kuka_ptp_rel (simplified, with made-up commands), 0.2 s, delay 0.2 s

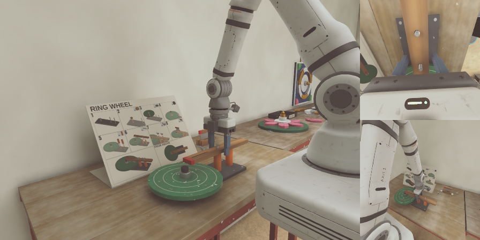R joints -5 26 134 0 20 89, 431 34 88, 0 0 -100, -100 -9 0, 59. Torso joints 534. Base. Camera -136 612 370, 80 -57 -20, -59 -81 -3

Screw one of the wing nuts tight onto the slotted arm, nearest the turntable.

PTP_REL {A1 1.18, A2 -3.26, A3 -1.81, A4 -0.08, A5 5.12, A6 -1.85}
